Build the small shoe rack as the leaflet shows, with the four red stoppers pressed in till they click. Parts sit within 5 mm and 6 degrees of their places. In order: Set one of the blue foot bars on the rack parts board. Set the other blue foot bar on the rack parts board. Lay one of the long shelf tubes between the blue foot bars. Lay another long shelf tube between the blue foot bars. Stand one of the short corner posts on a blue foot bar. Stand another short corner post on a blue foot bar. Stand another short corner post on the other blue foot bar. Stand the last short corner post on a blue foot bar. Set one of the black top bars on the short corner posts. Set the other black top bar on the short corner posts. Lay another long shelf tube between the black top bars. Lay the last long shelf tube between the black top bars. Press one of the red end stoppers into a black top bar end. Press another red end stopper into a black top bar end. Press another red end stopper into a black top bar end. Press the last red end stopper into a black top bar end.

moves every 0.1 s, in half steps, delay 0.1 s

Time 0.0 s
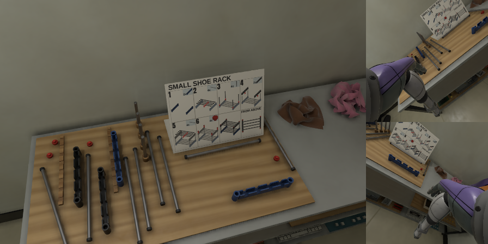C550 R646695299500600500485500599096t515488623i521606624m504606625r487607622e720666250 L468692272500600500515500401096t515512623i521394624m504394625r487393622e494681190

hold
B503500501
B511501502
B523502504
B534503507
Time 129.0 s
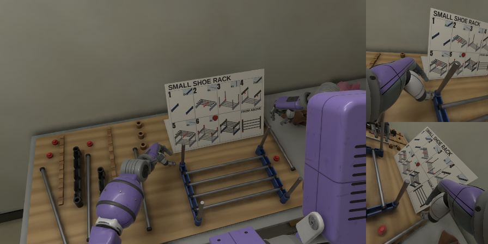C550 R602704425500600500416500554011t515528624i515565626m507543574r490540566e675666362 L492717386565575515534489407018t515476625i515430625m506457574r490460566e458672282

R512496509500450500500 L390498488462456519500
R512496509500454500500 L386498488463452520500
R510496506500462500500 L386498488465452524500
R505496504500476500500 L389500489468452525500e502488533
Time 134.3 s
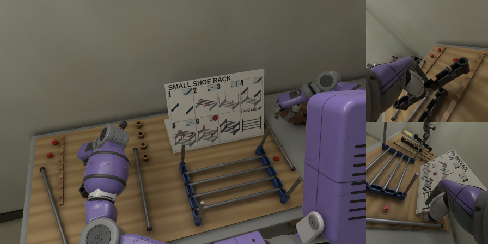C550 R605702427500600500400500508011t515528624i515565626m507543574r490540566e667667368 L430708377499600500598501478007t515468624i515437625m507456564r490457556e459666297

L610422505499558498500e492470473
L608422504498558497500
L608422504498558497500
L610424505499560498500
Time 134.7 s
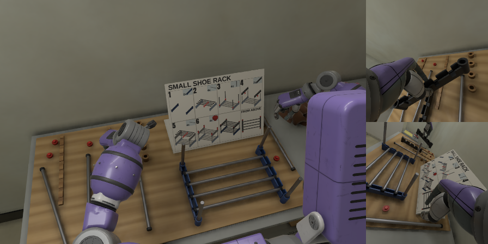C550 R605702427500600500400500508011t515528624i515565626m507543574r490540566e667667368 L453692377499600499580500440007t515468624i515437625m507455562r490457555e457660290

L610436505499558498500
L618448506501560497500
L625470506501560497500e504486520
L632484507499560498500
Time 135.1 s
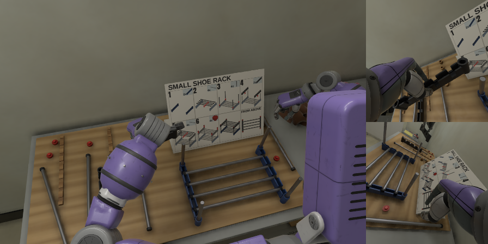C550 R605702427500600500400501508011t515528624i515565626m507543574r490540566e667667368 L477680378499600500548500412007t515468624i515437625m507455562r490457555e457657292

L631494505499558498500
L632498507499558498500
L631500505499558498500
L631500505501558497500
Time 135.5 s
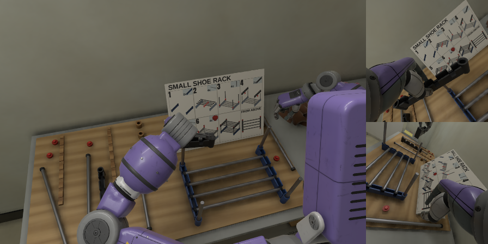C550 R605702427501600500400501508011t515528624i515565626m507543574r490540566e667667368 L505679379499600499507499400007t515468624i515437625m507455562r490457555e460657300

L634500506501558497500e531498568
L632498507499558498500
L629498506500556500500
L631500505502558499500
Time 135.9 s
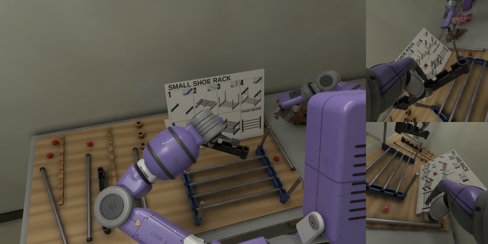C550 R605702427501600500400501508011t515528624i515565626m507543574r490540566e667667368 L533679380499600499465499406007t515468624i515437625m507455562r490457555e466657314

L628500504501556497500
L628498504499556498500
L631500505499556498500e578498575
L631500505501558497500e584496570
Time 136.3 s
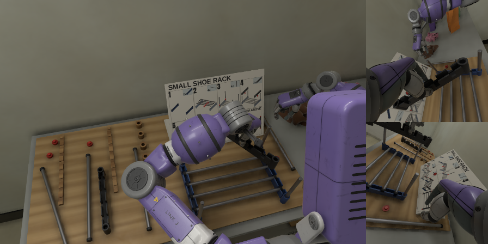C550 R605702427501600500400501508011t515528624i515565626m507543574r490540566e667667368 L561679381499600499430499429007t515468624i515437625m507455562r490457555e479659332

L626500505502556499500
L624504505500554500500t503484495
L605512504500544500500
L577520503501534497500
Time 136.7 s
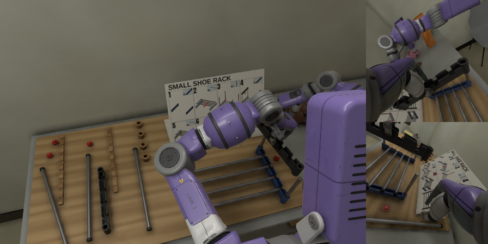C550 R605702427501600500400501508011t515528624i515565626m507543574r490540566e667667368 L587680382499600499408499462007t515468624i515437625m507455562r490457555e499658346

L541520500501518497500
L516516500502508499500
hold
L500502500
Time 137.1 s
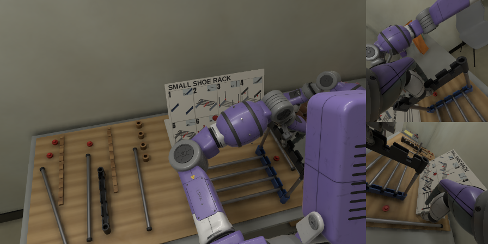C550 R605702427501600500400501508011t515528624i515565626m507543574r490540566e667667368 L595684383500600500403500474007t516468624i515437625m507455562r490457555e509661350

hold
Lt501483495
Lr500502501
hold
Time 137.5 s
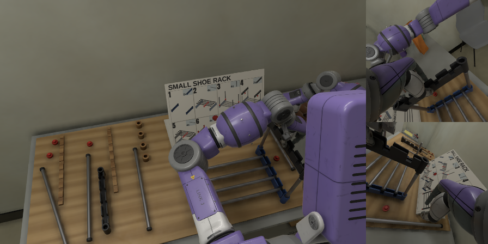C550 R605702427500600500400500508011t515528624i515565626m507543574r490540566e667667368 L595684383500600500403500474007t516468624i515437625m507455562r490457555e508661350

L500500500
Lr500502501
hold
Lr500502501
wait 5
L500500500499500498500
L498502501499502498500
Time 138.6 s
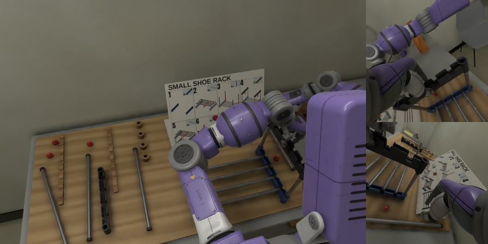C550 R605702427500600500400500508011t515528624i515565626m507543574r490540566e667667368 L595684383500600500403500474007t516468624i515437625m507455562r490461558e508661350

L497504499501504497500
L497506499501504497500
L499508498501502497500
L500508500
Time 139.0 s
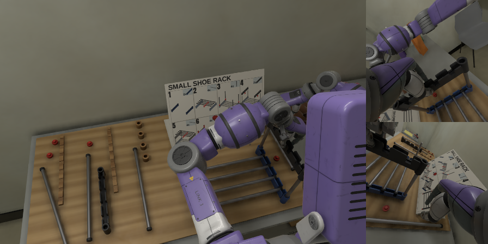C550 R605702427500600500400500508011t515528624i515565626m507543574r490540566e667667368 L595685383502600500403502476007t516468624i515437625m507455562r490461558e508662349

L500510500
L500512500
L500512500
L500510500
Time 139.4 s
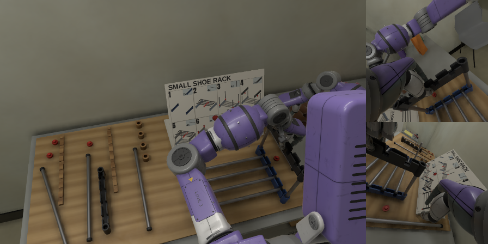C550 R605702427500600500400500508011t515528624i515565626m507543574r490540566e667667368 L595687383502600500403502476007t516468624i515437625m507455562r490461558e507664349

L500510500
L500512500
L500512500
L500510500
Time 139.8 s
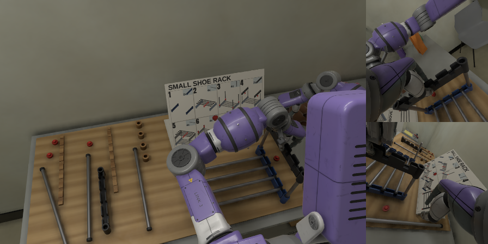C550 R605702427500600500400500508011t515528624i515565626m507543574r490540566e667667368 L595689383502600500403502476007t516468624i515437625m507455562r490461558e507665349

L500508500
hold
L500502500
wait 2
Lt501488497i502512497r500501501
Lt500497499i500504499r500501500
Lt500501500i500499500r500499500
Lt500501500i500499500r500499499
Lt500502500i500498500
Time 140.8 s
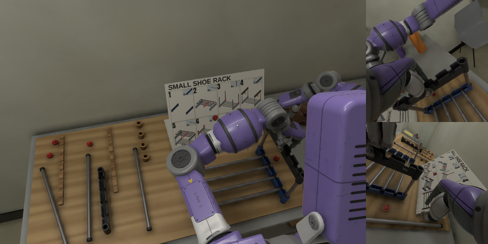C550 R605702427500600500400500508011t515528624i515565626m507543574r490540566e667667368 L595691383502600500403502476010t515470625i515435625m507455562r490461558e507667349

Lt500502500i500498500
Lt500506500i500495500m500501502r500500502
Li500496500m500501506r500500505
Li500498500r500500505
Lm500500506r500499505
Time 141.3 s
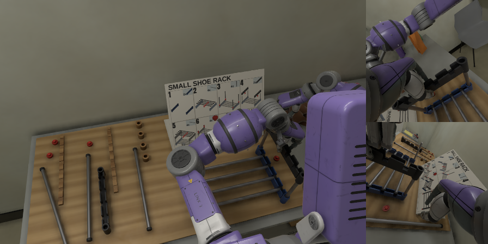C550 R605702427500600500400500508011t515528624i515565626m507543574r490540566e667667368 L595691383502600500403502476017t515475625i515431625m507456565r490461560e507667349

L500498500m499500506r500499504
L500492500m500500502
L498480501m500500502
L496458500m500500502
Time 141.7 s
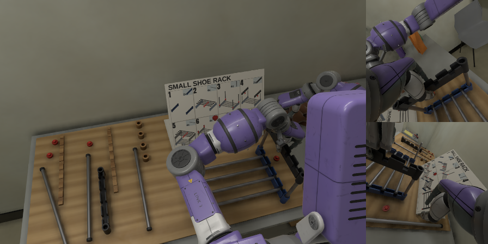C550 R605702427500600500400500508011t515528624i515565626m507543574r490540566e667667368 L595690383502600500403502476018t515476625i515430625m506457572r490460565e507666349

L489442497e494462501
L466440492503500501500m500500502
L436450487
L405472482504500503500
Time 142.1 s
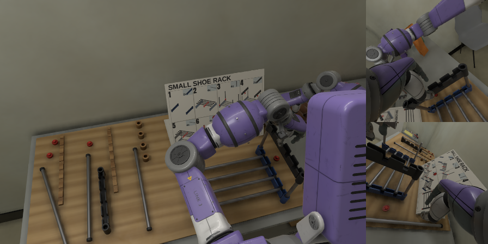C550 R606702428500600500400500508011t515528624i515565626m507543574r490540566e667667368 L592680382502600501403502476018t515476625i515430625m506457574r490460566e505660348

L383488478504500503500
L372498475504500503500
L369500474504500503500e405510427
L372504475504500503500
